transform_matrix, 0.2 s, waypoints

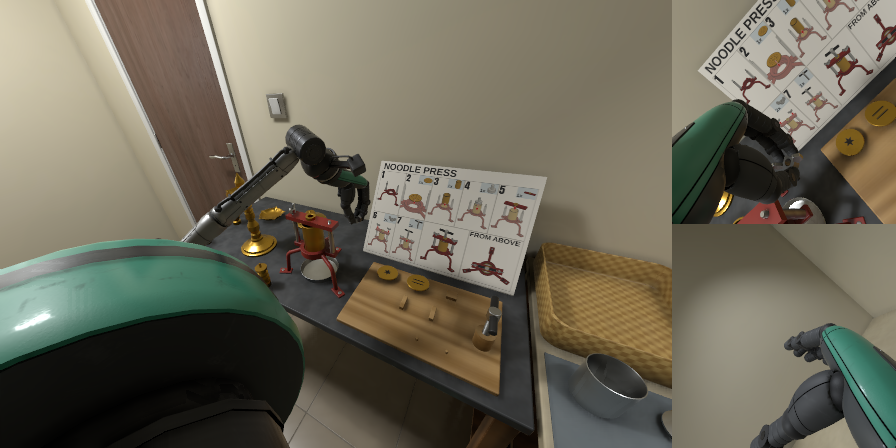R 385 -449 377, 71 70 11, 67 -71 21, 96, tips 15 -12 123, 21 106 124, 4 106 125, -13 107 122, -28 104 102. L 430 446 222, 1 0 -100, -99 -13 -1, 8, tips 15 -34 124, 23 -57 125, 5 -57 125, -10 -43 56, -22 -42 51. Base. Head 52 29. Camera 102 71 520, 49 69 -53, 78 -62 -8
right matrix: -0.228 0.668 0.708 0.385 0.071 -0.714 0.697 -0.449 0.971 0.209 0.115 0.377; gripper: 0.096; thumb: 0.015 -0.012 0.123; index: 0.021 0.106 0.124; middle: 0.004 0.106 0.125; ring: -0.013 0.107 0.122; little: -0.028 0.104 0.102
left matrix: 0.132 -0.991 0.014 0.430 -0.991 -0.132 -0.004 0.446 0.006 -0.014 -1.000 0.222; gripper: 0.008; thumb: 0.015 -0.034 0.124; index: 0.023 -0.057 0.125; middle: 0.005 -0.057 0.125; ring: -0.010 -0.043 0.056; little: -0.022 -0.042 0.051
base: 0.000 0.000 0.000
head: 0.901 0.502

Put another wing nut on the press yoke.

right matrix: -0.227 0.668 0.709 0.385 0.071 -0.714 0.696 -0.449 0.971 0.209 0.115 0.376
left matrix: 0.274 -0.962 0.002 0.408 -0.962 -0.274 -0.006 0.481 0.006 0.000 -1.000 0.237; gripper: 0.000; thumb: 0.016 -0.047 0.119; index: 0.022 -0.050 0.123; middle: 0.005 -0.050 0.122; ring: -0.011 -0.043 0.055; little: -0.021 -0.041 0.052
